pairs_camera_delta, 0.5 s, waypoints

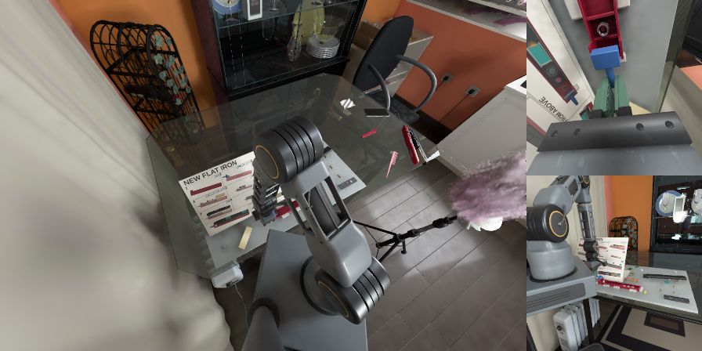R 4 186 791, 0 54 84, 47 74 -48, 6. Base. Head 12 58. Camera 828, 0 -53 -85

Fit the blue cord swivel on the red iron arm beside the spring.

position x=+0 y=+8 z=+14 rotation rx=+0.0 ry=+0.0 rz=+0.0 grip=-6 | base forward=+0 left=+0 turn_left=+0.0
